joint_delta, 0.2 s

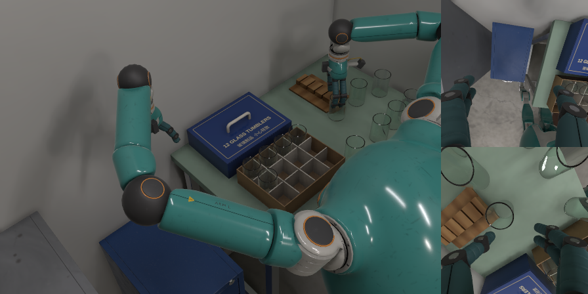R joints 87 99 -61 116 102 -84 -102, 429 -369 921, 0 1 -100, -77 64 1, 65, tips 0 -41 146, 12 40 147, -12 40 147. L joints 132 72 -89 84 -67 98 -49, 540 254 1076, 0 0 -100, 0 -100 0, 126, tips 0 75 145, 12 -74 147, -12 -74 147. Torso joints 412. Base. Camera -235 689 1968, 53 -45 -72, -70 -70 -8

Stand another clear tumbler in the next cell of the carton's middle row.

R483523500467504507443501t500500500i500500500m500500500 B500500500
